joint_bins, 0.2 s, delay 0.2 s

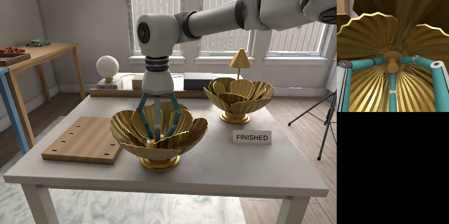R joints 50 69 -71 107 -109 77 -20, 391 -321 72, 0 0 -100, -53 -85 0, 38, tips 0 -26 199, 22 13 199, -22 13 200. Torso joints 462. Base. Camera -160 -340 418, 90 -1 -43, -2 -100 -1

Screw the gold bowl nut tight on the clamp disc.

130 128 125 129 128 127 38 55 128 128 128 128 128 128 128 128 128 128 128 128 128
